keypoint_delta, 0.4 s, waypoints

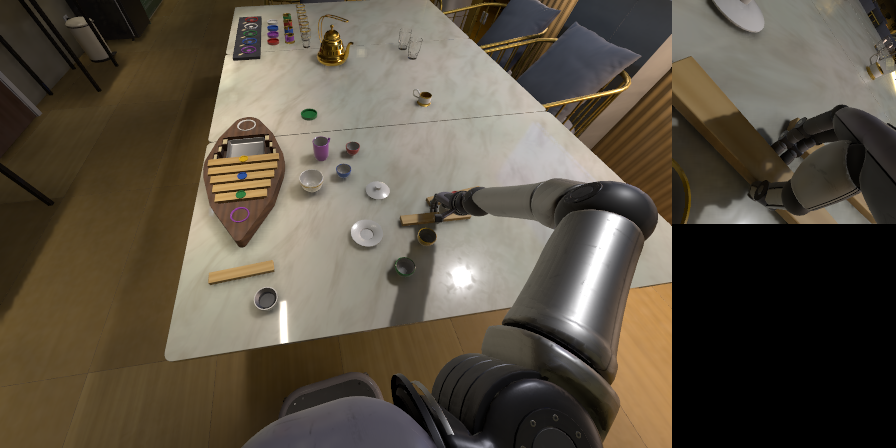R 311 655 493, 0 100 0, -15 0 99, 28, tips 14 18 105, 18 59 106, 4 58 106, -8 34 55. Base. Head -15 55. Camera 675, 0 82 57, 100 0 0

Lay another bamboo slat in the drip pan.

R480416500507495487505503456t500508499i500497500m500494498r500500500 B500500500
